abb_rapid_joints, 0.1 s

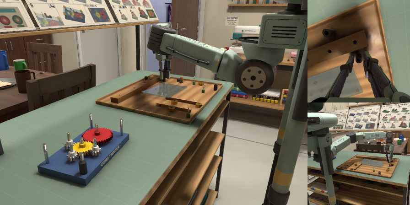R joints 1 104 95 71 75 90 -52, 719 -376 43, -1 0 -100, -34 -94 1, 27. Torso joints 600. Base. Camera 166 795 384, 43 -83 -36, -88 -47 0
MoveAbsJ [1.4,103.5,94.6,71.0,75.3,89.9,-52.0], vmax, fine, tool0;
g_MoveTo 26.6;
Set_torso [599.9];
Set_base [0.0,0.0,0.0];

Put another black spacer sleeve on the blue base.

MoveAbsJ [1.5,103.2,95.0,71.0,75.6,89.7,-52.0], vmax, fine, tool0;
Set_base [-0.1,0.0,0.0];
